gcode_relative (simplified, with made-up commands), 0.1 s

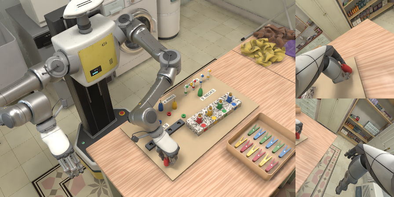R 553 -454 248, 0 1 -100, 99 -16 0, 104, tips 9 -10 133, 25 112 135, 7 113 135, -11 113 131. L 732 -146 56, 0 0 -100, -99 -14 0, 11, tips 15 -31 134, 17 -68 135, 7 -47 75, -11 -44 66. Base. Camera 1128 -572 1076, -51 45 -73, 70 71 -6

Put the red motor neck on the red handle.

T2 G91 G1 X-2.9 Y19.3 Z8.9 A0.0 B-0.1 C3.1 S0.0
T2 M100 (thumb) 0.0 -1.2 -0.8
T2 M100 (index) 0.6 2.0 -0.6
T2 M100 (middle) 0.0 -0.1 -1.7
T2 M100 (ring) 0.0 -1.0 -1.9
